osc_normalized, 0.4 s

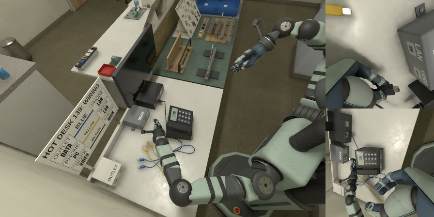R 413 -44 454, 23 97 -9, 8 -11 -99, 26, tips 13 26 104, 18 65 105, 4 65 105, -8 28 56. L 635 275 67, 81 -58 -11, 6 -11 99, 3, tips 4 -37 102, 18 -50 107, 7 -55 106, -8 -28 56. Base. Camera 204 493 942, 46 -30 -84, -66 -74 -10

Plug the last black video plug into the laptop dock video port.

[0.003, 0.003, -0.001, 0.000, 0.000, 0.000, 0.37, 0.000, 0.000, 0.000, 0.000, 0.000, 0.000, 0.000, 0.000, 0.000, 0.000, 0.000, 0.000, -0.122, -0.066, 0.002, 0.000, 0.000, 0.000, 1.00, 0.000, 0.000, 0.000, 0.000, 0.000, 0.000, 0.000, 0.000, 0.000, 0.000, 0.000, 0.000, 0.131, 0.068, 0.000]
